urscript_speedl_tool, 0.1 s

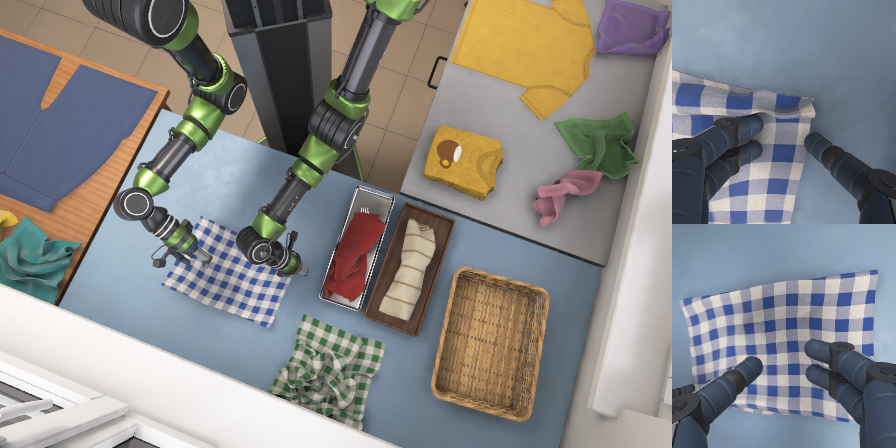R -355 1127 170, 10 94 -31, -91 22 35, 34, tips 0 -26 146, 12 25 147, -12 25 147. L -128 1250 169, -4 100 1, 93 4 -36, 33, tips 0 26 146, 12 -25 147, -12 -25 147. Base. Camera 1268, 1 97 23, 100 -1 0

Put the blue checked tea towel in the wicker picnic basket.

speedl(in_tool([0.000, 0.000, 0.000, 0.00, 0.00, 0.00]), a=5) # right
rq_move(186) # right
set_thumb([0.000, 0.000, 0.000]) # right
set_index([0.000, 0.000, 0.000]) # right
set_middle([0.000, 0.000, 0.000]) # right
speedl(in_tool([0.000, 0.001, 0.010, 0.00, 0.00, 0.00]), a=5) # left
rq_move(185) # left
set_thumb([0.000, 0.000, 0.000]) # left
set_index([0.000, 0.000, 0.000]) # left
set_middle([0.000, 0.000, 0.000]) # left
set_base([0.000, 0.000, 0.00])
